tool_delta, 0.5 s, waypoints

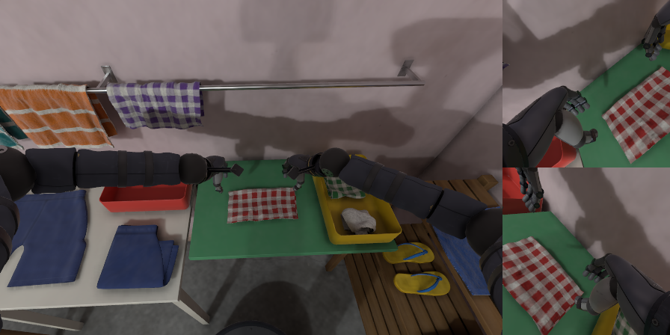R 134 616 457, -9 100 -2, -39 -1 92, 43, tips 15 18 124, 21 76 125, 4 76 125, -12 76 122, -28 78 110. L -94 596 438, 10 100 0, -9 1 -100, 44, tips 15 -18 124, 21 -76 125, 4 -76 125, -13 -76 121, -28 -78 109. Base. Head 0 50. Camera 1529, 0 77 64, 100 0 0

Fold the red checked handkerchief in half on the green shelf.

R497485509500499465496t500502500i500498500m500499500r500497500l500498500 L469528478501498513501t500500500i500500500m500500500r500500500 B500500500 E501500
